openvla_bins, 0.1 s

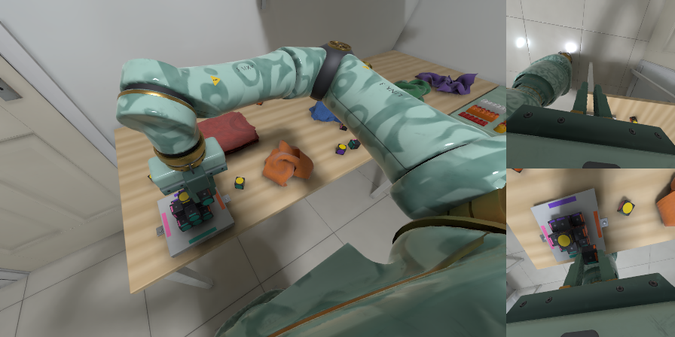R -105 52 361, 0 60 80, 88 -39 29, 26. L -387 185 196, 0 62 78, -43 -71 56, 12. Base. Head -30 52. Camera 451, 0 -61 -79

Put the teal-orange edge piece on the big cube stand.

127 131 132 128 128 128 0 128 128 128 128 128 128 28 128 128 128 128 128
